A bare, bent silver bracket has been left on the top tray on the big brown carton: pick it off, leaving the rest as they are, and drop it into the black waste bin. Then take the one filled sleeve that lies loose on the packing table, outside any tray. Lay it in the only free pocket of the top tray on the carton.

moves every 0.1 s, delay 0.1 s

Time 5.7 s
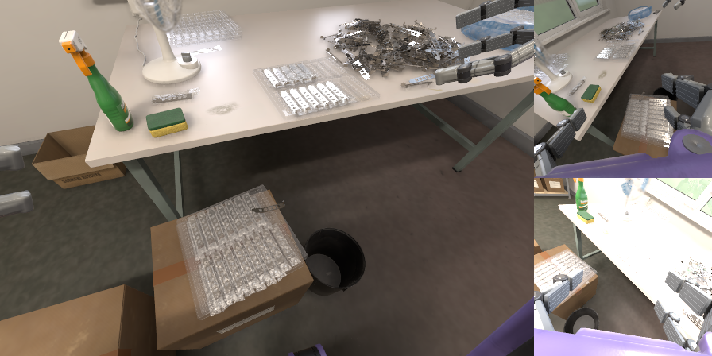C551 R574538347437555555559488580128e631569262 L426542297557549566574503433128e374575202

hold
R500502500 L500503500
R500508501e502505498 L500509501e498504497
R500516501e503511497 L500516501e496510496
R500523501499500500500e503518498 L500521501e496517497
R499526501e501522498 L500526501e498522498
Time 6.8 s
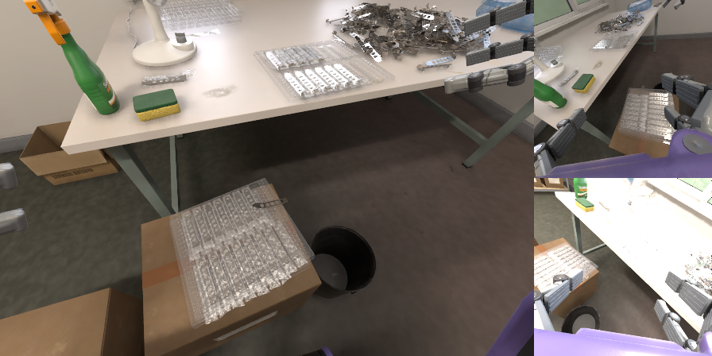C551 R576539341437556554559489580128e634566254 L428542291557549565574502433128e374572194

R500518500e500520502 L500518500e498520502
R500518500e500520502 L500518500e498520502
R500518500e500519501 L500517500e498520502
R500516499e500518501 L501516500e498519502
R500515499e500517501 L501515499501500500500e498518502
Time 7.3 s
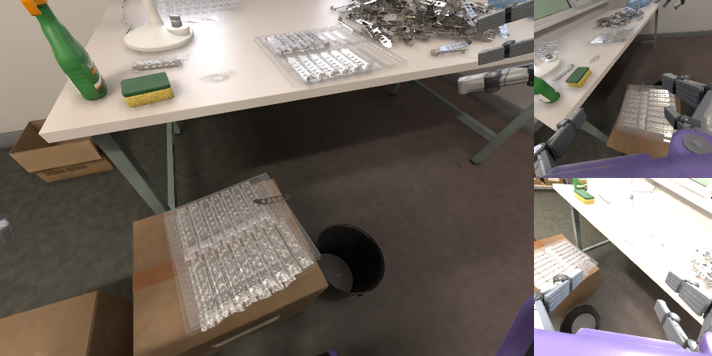C551 R577536337437556554559489580128e635565251 L429540287557549566574502433128e375571192

R501511499501500500500e501515503 L500512499e496516503
R501505499 L500505499e496509503
R500500499
hold
hold
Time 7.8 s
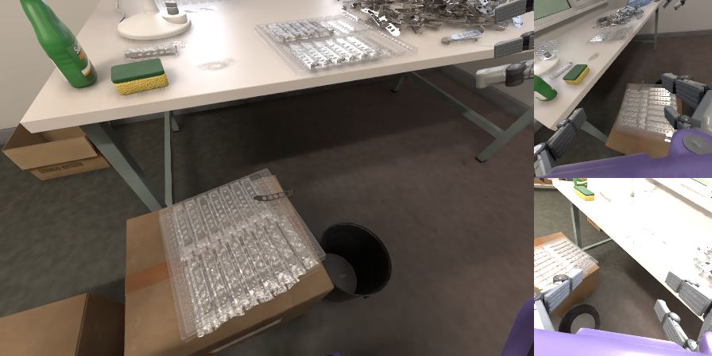C551 R578533335437555555559488580128e636563250 L430536284557549566574503433128e374569191

hold
R494508501499501500500
R488516502499502499500
R481525504499504498500
R476531506499505498500
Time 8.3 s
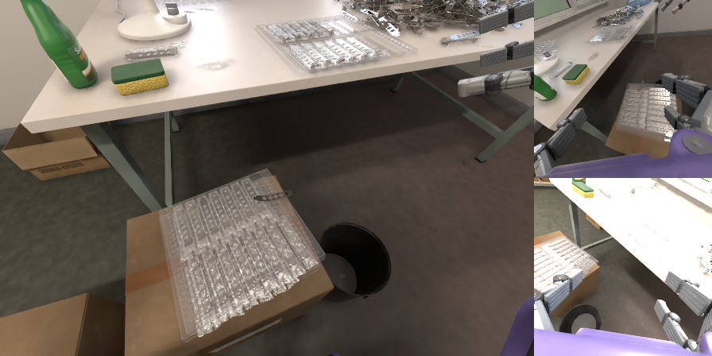C551 R573539336440557556562488578128e635565248 L429537284557549566574503433128e374569191

R472537506498505499500
R470540506497505499500
R468541506497505499500
R467541505497505500500
R466540505496504501500
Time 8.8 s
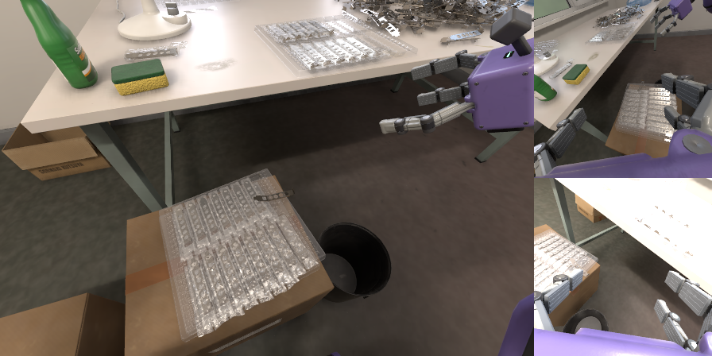C551 R556561339447561559569491572128e634568247 L429537284557549566574503433128e374569191

R466540505496504501500
R465539504496504501500
R464538503495503501500
R463538501494504501500
R463537501494504501500
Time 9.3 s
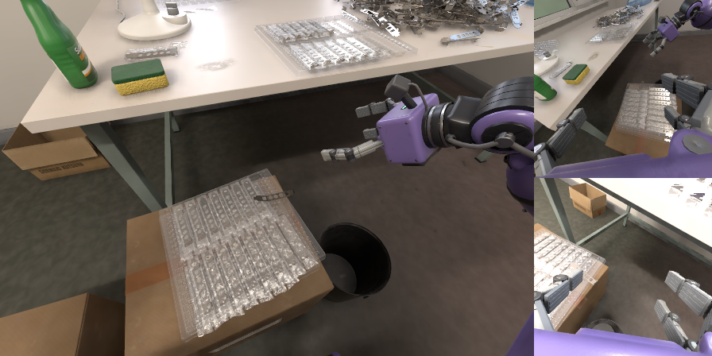C551 R537582341450565557574498567128e631570258 L429537284557549566575503433128e374569191

R462535499494505501500e480518529
R461535497494506500500e474525531
R459533493494507499500e468529531
R460530490494507498500
R464524487496507498500
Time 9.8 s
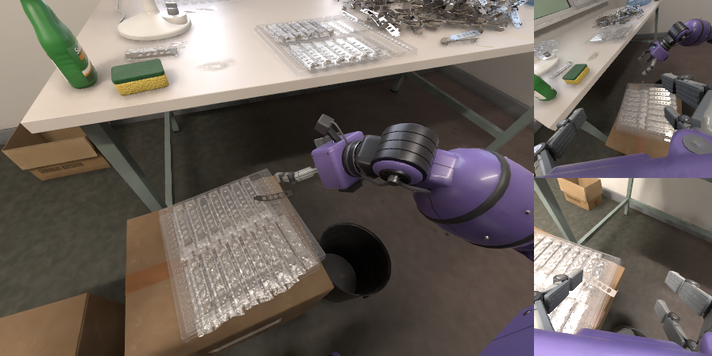C551 R515600338457572555581505558128e615584274 L429537285557549566575503433128e374569191

R470521486498507498500
R480517490500506498500
R489513495501504498500
R496507499
R499503500500501500500
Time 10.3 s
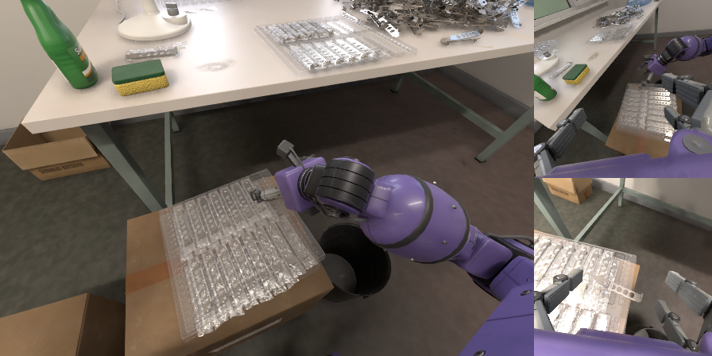C551 R505609334465573558587502550128e602595277 L429537284557549566574503433128e374569191

hold
hold
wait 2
R498509502
R496518505
R495523506
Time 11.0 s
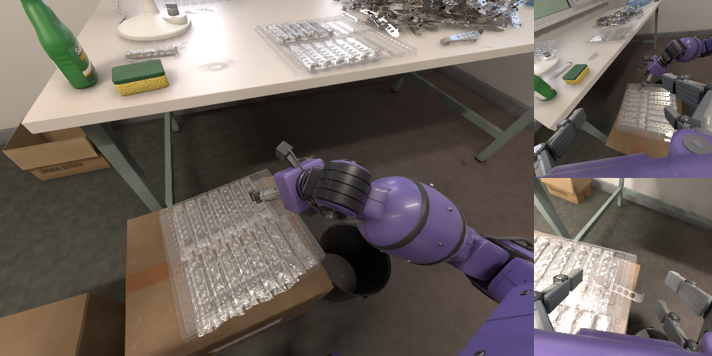C551 R505612335465573559587502549128e602597276 L429537285557549566574503433128e374569191

R495522506
R496519505
R497514504
R498507502
hold
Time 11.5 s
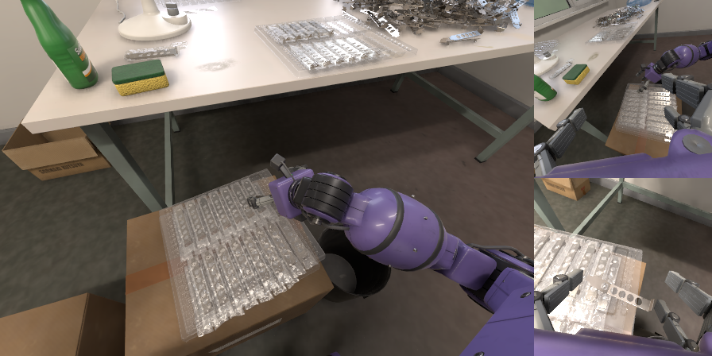C551 R503621338465573559587502549128e600600273 L429537285557549566574503433128e374569191

hold
R501500500499500500483
hold
R500500500
hold
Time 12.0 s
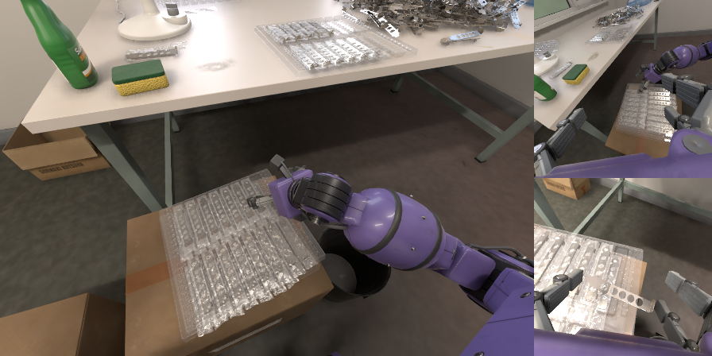C551 R503621338465573558587503549127e600599273 L429537285557549566574503433128e374569191

hold
hold
R500499500
R500494500500500500494
R500487501
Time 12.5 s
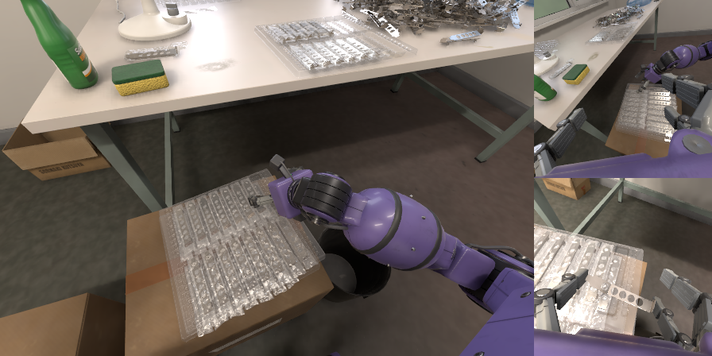C551 R503620337465573558587503549116e600599274 L429537285557549566574503433128e374569190

R500481500
R500478500
R500481500e499494512
R499487500e500495509
R500493500e500498504
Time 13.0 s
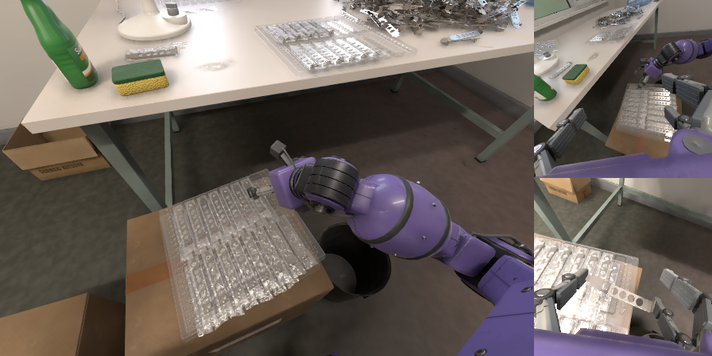C551 R503611337465574558587503549116e599597279 L429537284557549566574503433128e374569190

Re500500501
hold
hold
R509500501501501501500
R520501502500503502500
R532501502500504504500
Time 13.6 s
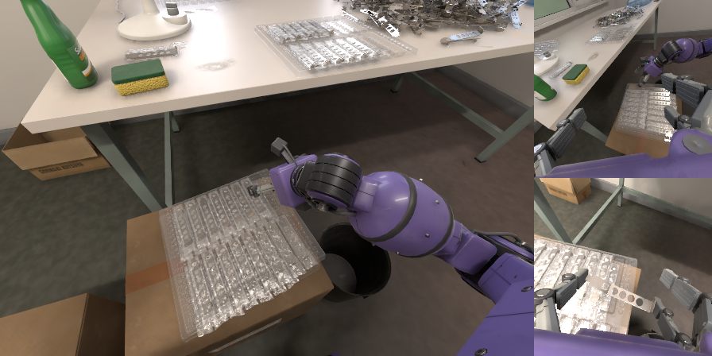C551 R505610338465573559588503548116e603595276 L429537284557549566574503433128e374569190

R541501502500505504500
R548503501500506504500
R552506499500507504500e538479455
R552511496501507503500e532481450
R550517493501508501500e524486448
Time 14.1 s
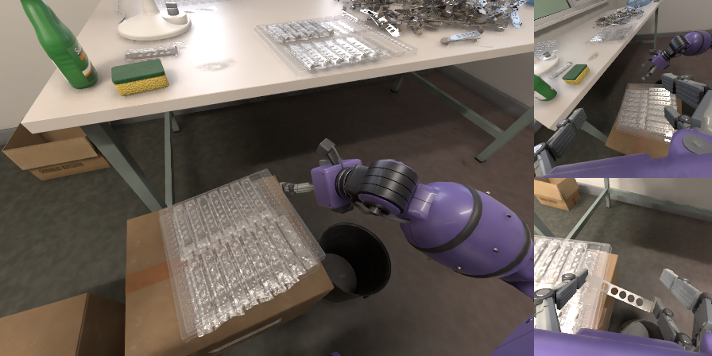C551 R530612338465570562591511539116e623585254 L429537284557549566574503433128e374569191

R547524490501508500500
R543529487501507499500
R539532483501507499500
R536535480502507498500
R532537477502506497500e483513442
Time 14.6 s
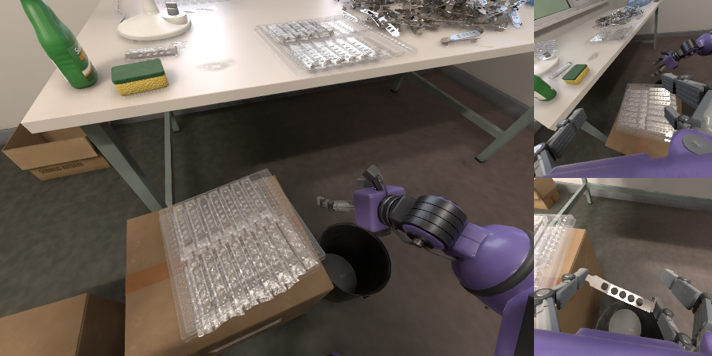C551 R554627331474569567596510527116e627582225 L429537284557549566574503433128e374569191

R529538475501505497500e469522438
R526539475501505497500e459525439
R523541475501506497500e454523445
R517539478501506497500e448523454
R512535483501505497500e446523464
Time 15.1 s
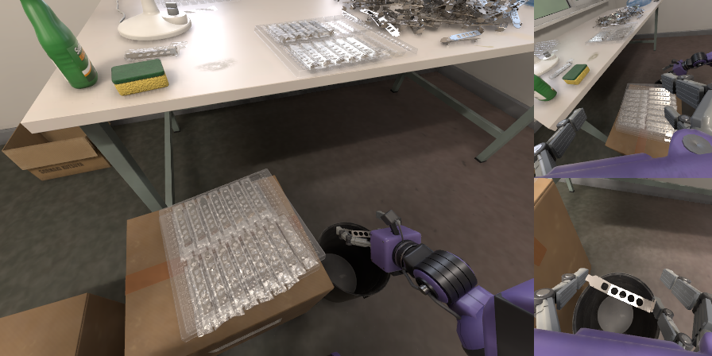C551 R568648318484569571598504518116e606594194 L429537284557549566574503433128e374569191

R506528490500504497500e453521478
R502520495500503498500e463516488
R500510498
R500503500
hold
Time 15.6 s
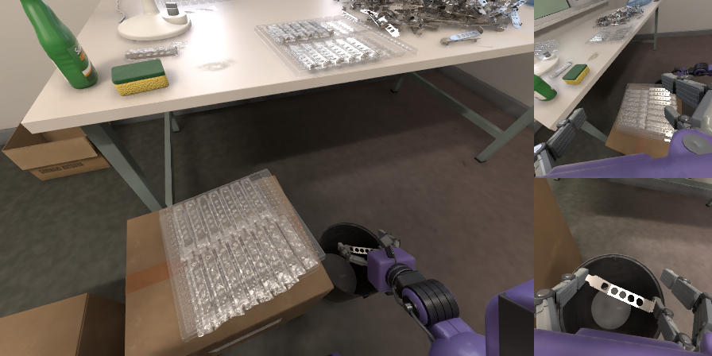C551 R571659314490568572599501513116e590601188 L429537284557549566574503433128e374569191

hold
R500499500500500500512
hold
hold
hold
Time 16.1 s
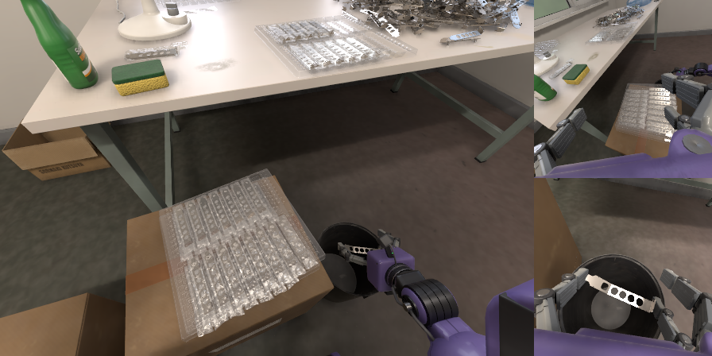C551 R571659314490568572599501513122e590601188 L429537285557549566574503433128e374569191

hold
hold
hold
hold
hold
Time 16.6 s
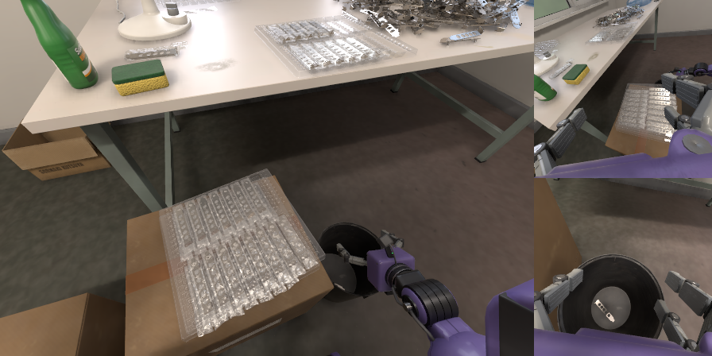C551 R571659314490568572599501513128e590601188 L429537285557549566574503433128e374569191

hold
hold
hold
R503493502e495502499 L501502507500497499500
R507485504e493504499 L502504516499494497500
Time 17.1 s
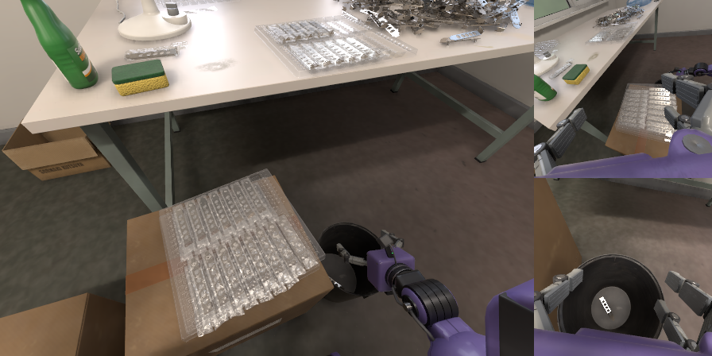C551 R571659314490568572599501513128e590601187 L429537285557549566575503434128e374569191

R510478506e493504500 L502506525499490495500
R512475507e499502503 L502506533499487493500
R513473508e509498505 L502505538498485492500
R512475508e515496507 L503504542498484491500
R510479506e514496506 L504501542498484490500
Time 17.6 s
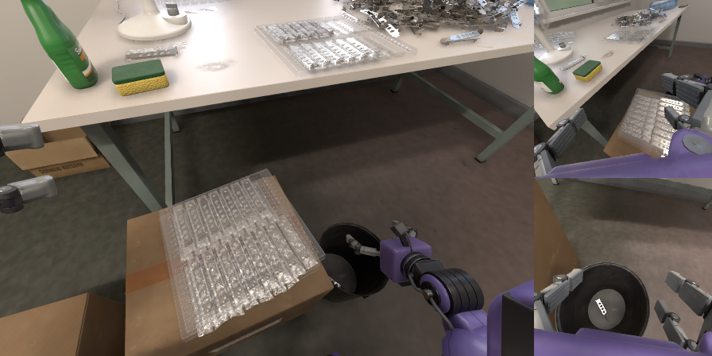C551 R577646318490568572599501513128e592601190 L431540302547545576587491452128e370561196

R507485504e510497504 L504499541498484489497
R504492503e505499502 L504497538497484489500
Re502499501 L504495534496485489485
L502493530496485489500
L500492527495485489481
